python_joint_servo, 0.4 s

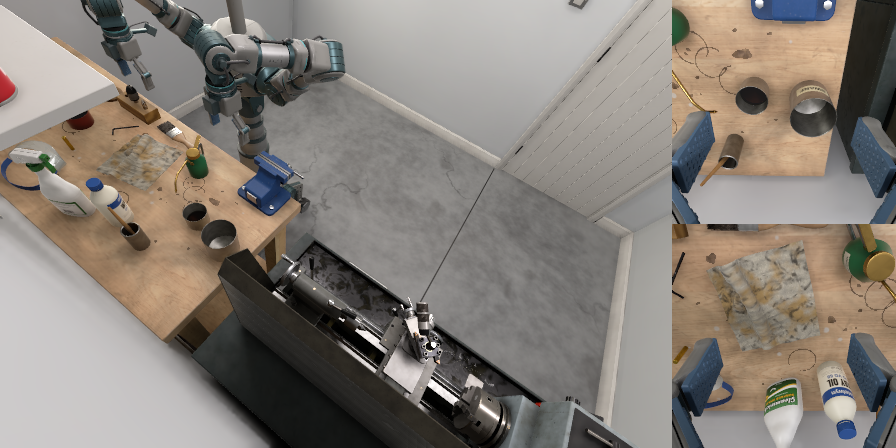R joints 144 14 -106 86 138 -93 62, 418 -8 1192, -1 -1 -100, -6 100 -1, 89. L joints -7 134 32 88 134 -103 21, 411 381 1232, 0 0 -100, 0 100 0, 96. Torso joints 295. Base. Camera 811 923 1837, -50 -22 -84, -59 80 15
right.servo_j([2.519, 0.247, -1.858, 1.494, 2.400, -1.626, 1.087])
right.gripper.move(0.089)
left.servo_j([-0.122, 2.347, 0.560, 1.536, 2.340, -1.793, 0.364])
left.gripper.move(0.096)
torso.move(0.295)
base.move(0.000, 0.000, 0.000)

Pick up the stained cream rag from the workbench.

right.servo_j([2.383, 0.305, -1.938, 1.568, 2.263, -1.497, 0.982])
right.gripper.move(0.080)
left.servo_j([-0.122, 2.344, 0.558, 1.541, 2.338, -1.790, 0.365])
torso.move(0.296)
